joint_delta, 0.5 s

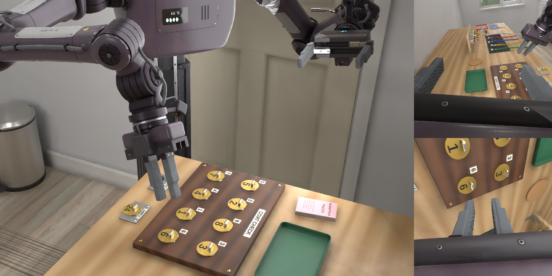R joints 75 54 -72 106 -75 -27 -173, 572 -210 954, 50 5 -86, 68 60 43, 23. L joints -9 40 25 130 -54 11 -133, 478 181 1111, 63 -77 -7, -77 -61 -20, 110. Torso joints 706. Base. Camera 1295 -441 1518, -79 34 -51, 39 92 1

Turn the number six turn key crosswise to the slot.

R663476289479548570503500 L501501501501499500502500 T499 B500500500
